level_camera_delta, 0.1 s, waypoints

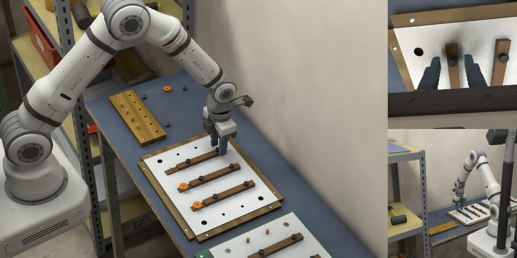R 74 1300 1356, 0 100 0, 48 0 -88, 36. Base. Camera 1344, 0 67 74, 100 0 0

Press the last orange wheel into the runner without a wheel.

R500490500501500500500 B500500500
